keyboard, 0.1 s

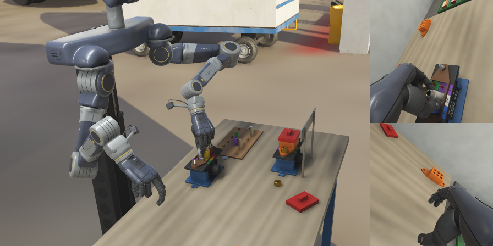R -156 661 980, 0 100 0, 88 0 -47, 69, tips 15 5 125, 24 88 126, 6 89 126, -10 40 66, -21 39 60. L 12 702 1342, 0 100 0, -29 0 96, 10, tips 17 -29 124, 16 -62 125, 7 -45 63, -10 -43 56, -22 -42 51. Base. Camera 1668, -3 40 92, 100 7 0

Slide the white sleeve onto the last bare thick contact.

L> r1 z4 thumb 0 1 0
